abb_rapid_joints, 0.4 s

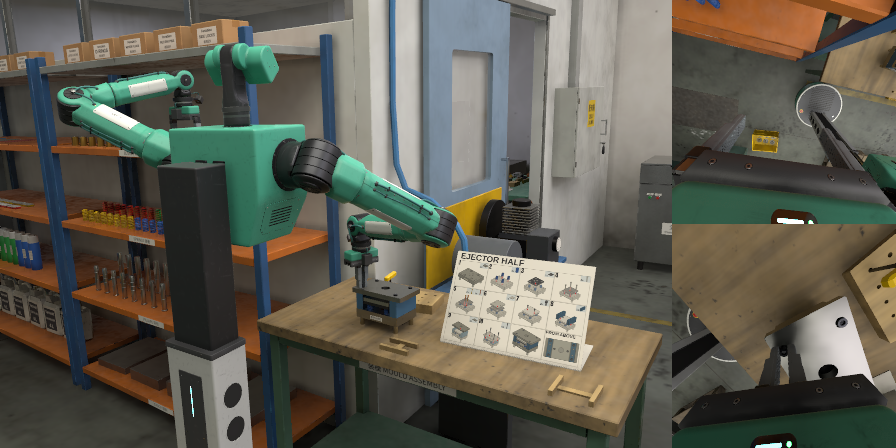R joints 56 30 -85 101 -121 83 4, 501 -91 147, 0 1 -100, 92 -39 0, 12. L joints 42 122 -18 120 125 -100 17, 301 504 642, 0 0 -100, 0 -100 0, 110. Torso joints 867. Base. Camera -1069 -1122 773, 79 57 -22, 58 -82 -4
T_ROB_R: MoveAbsJ [55.5,30.4,-84.7,101.2,-121.5,83.0,4.3], vmax, fine, tool0;
T_ROB_R: g_MoveTo 11.7;
T_ROB_L: MoveAbsJ [41.6,122.5,-18.1,120.3,125.1,-99.9,16.6], vmax, fine, tool0;
T_ROB_L: g_MoveTo 110.0;
Set_torso [867.2];
Set_base [0.0,0.0,0.0];

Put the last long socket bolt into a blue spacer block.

T_ROB_R: MoveAbsJ [55.5,30.4,-84.7,101.1,-121.5,83.0,4.3], vmax, fine, tool0;
T_ROB_R: g_MoveTo 26.7;
Set_base [0.0,0.2,0.0];
